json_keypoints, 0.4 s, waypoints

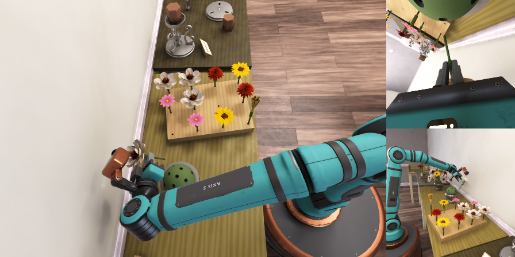R 735 100 210, 33 -79 -51, 55 60 -58, 10. Base. Camera 484 285 888, 18 -42 -89, -97 -22 -9
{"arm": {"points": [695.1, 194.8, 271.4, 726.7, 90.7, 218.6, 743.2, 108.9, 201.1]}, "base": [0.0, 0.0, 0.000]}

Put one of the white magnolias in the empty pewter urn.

{"arm": {"points": [688.5, 247.6, 286.9, 735.1, 163.6, 214.2, 737.1, 178.6, 201.0]}, "base": [0.1, -0.2, 0.000]}
